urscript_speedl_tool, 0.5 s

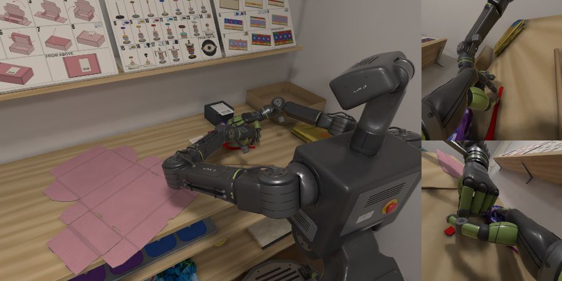R 163 695 1060, -42 91 -9, -88 -42 -20, 96, tips 107 17 78, 24 127 113, 4 140 114, -15 129 111, -33 116 94. L 191 696 986, 19 89 41, -76 40 -52, 0, tips 19 -38 124, 21 -59 126, 5 -38 67, -10 -38 58, -21 -38 55. Base. Camera 1466, 1 57 82, 100 -2 0

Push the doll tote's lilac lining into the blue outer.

speedl(in_tool([0.001, 0.001, 0.000, 0.00, 0.00, 0.00]), a=5) # right
rq_move(0) # right
set_thumb([0.000, 0.000, 0.000]) # right
set_index([0.000, 0.000, 0.000]) # right
set_middle([0.000, 0.000, 0.000]) # right
set_ring([0.000, 0.000, 0.000]) # right
set_little([0.000, 0.000, 0.000]) # right
speedl(in_tool([0.081, 0.015, -0.024, -0.04, -0.09, -0.18]), a=5) # left
rq_move(255) # left
set_thumb([0.000, 0.000, 0.000]) # left
set_index([0.000, 0.000, 0.000]) # left
set_middle([0.000, 0.000, 0.000]) # left
set_ring([0.000, 0.000, 0.000]) # left
set_little([0.000, 0.000, 0.000]) # left
set_base([0.000, 0.000, 0.000])
